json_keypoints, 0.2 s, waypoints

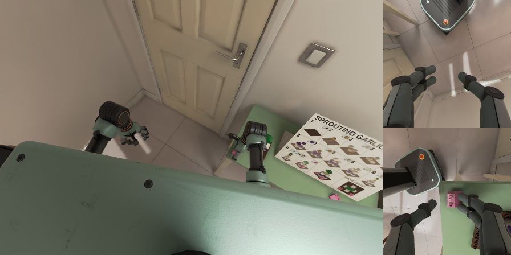R 380 -180 777, -15 7 -99, 93 -34 -17, 40, tips 0 -29 146, 12 29 147, -12 28 147. L 317 310 908, 0 0 -100, -67 74 0, 42, tips 0 30 146, 12 -29 147, -12 -28 146. Base. Camera 112 13 1571, 43 8 -90, 19 -98 0
{"right": {"points": [397.7, -188.8, 895.2, 351.9, -169.7, 781.8, 407.7, -189.9, 771.9], "thumb": [0.0, -29.1, 145.7], "index": [11.5, 28.5, 147.0], "middle": [-11.5, 27.9, 147.0]}, "left": {"points": [317.0, 309.5, 1027.5, 296.5, 332.4, 907.5, 337.7, 286.6, 907.5], "thumb": [0.0, 29.9, 145.7], "index": [11.5, -29.0, 146.6], "middle": [-11.5, -28.5, 146.1]}, "base": [0.0, 0.0, 0.000]}

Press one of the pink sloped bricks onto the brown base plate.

{"right": {"points": [404.3, -192.6, 911.4, 359.0, -172.5, 798.1, 414.2, -194.1, 788.1], "thumb": [0.0, -28.5, 145.6], "index": [11.5, 28.2, 146.9], "middle": [-11.5, 28.5, 146.3]}, "left": {"points": [317.4, 309.1, 1027.4, 296.9, 332.2, 907.5, 338.0, 286.4, 907.4], "thumb": [0.0, 29.3, 145.8], "index": [11.5, -29.4, 146.6], "middle": [-11.5, -28.6, 146.0]}, "base": [0.0, -0.1, 0.000]}
